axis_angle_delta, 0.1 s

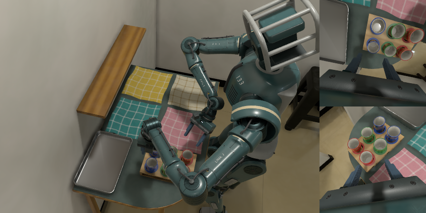R 252 120 902, 33 50 -80, 85 -53 2, 67. L 414 270 944, 1 0 -100, -100 -2 -1, 61. Base. Camera 239 876 2064, 14 -61 -78, -97 -26 2

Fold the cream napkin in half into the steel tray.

right position: 0.2 -3.3 0.4; rotation: -0.69 0.24 0.68 3.3
left position: -0.8 -2.1 -0.1; rotation: -0.73 -0.60 -0.32 0.1
base: 0.0 0.0 0.0
